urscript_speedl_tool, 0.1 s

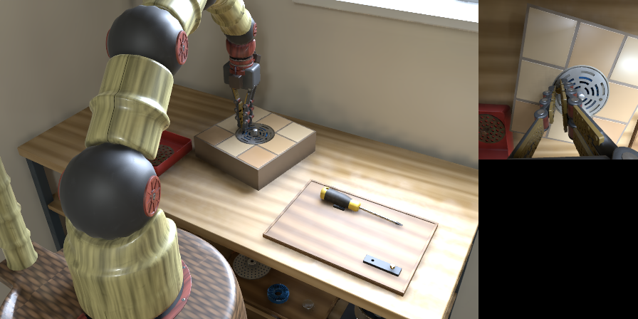R -13 755 1268, 0 100 0, 89 0 -45, 8. Base. Camera 849, -2 57 82, 100 3 0

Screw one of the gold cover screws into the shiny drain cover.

speedl(in_tool([0.004, 0.004, 0.021, 0.00, 0.00, 0.00]), a=5)
rq_move(243)
set_base([0.000, 0.000, 0.00])
